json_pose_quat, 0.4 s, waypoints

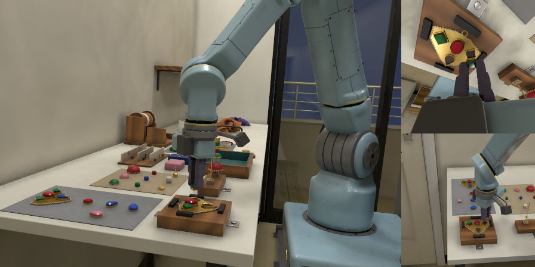R 373 202 66, 0 -1 -100, 70 -71 0, 12. Camera 249 827 253, 19 -97 -14, -98 -20 5
{"arm": {"position": [0.373, 0.202, 0.066], "rotation": [0.003, 0.926, 0.378, -0.002], "gripper": 0.012}}

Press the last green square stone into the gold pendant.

{"arm": {"position": [0.374, 0.202, 0.050], "rotation": [0.003, 0.923, 0.385, -0.002], "gripper": 0.000}}
